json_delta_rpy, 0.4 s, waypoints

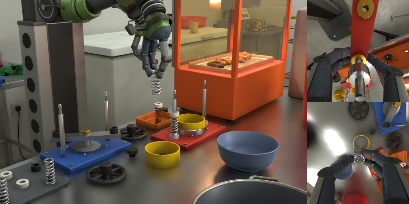R 635 -189 276, 0 -1 -100, -96 29 0, 16, tips 0 -16 145, 12 17 147, -12 17 146. L 210 228 213, 0 0 -100, 49 87 0, 29, tips 0 25 145, 12 -21 145, -12 -21 146. Base. Camera 1282 -932 488, -63 72 -29, 75 66 0

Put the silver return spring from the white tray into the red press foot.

{"right": {"position": {"x": -29.4, "y": 154.3, "z": 11.4}, "rotation": {"roll": 0.3, "pitch": -0.1, "yaw": 14.8}, "grip": 0.00, "thumb": {"thumb_x": 0.0, "thumb_y": 10.5, "thumb_z": -4.6}, "index": {"index_x": 0.0, "index_y": -12.5, "index_z": -4.7}, "middle": {"middle_x": 0.0, "middle_y": -9.4, "middle_z": -3.5}}, "left": {"position": {"x": -0.1, "y": 0.2, "z": 1.8}, "grip": 0.11, "thumb": {"thumb_x": 0.0, "thumb_y": -34.0, "thumb_z": -15.9}, "index": {"index_x": 0.0, "index_y": 29.5, "index_z": -14.6}, "middle": {"middle_x": 0.0, "middle_y": 28.9, "middle_z": -13.4}}, "base": {"forward": 0.1, "left": -0.1, "turn_left": 0.0}}
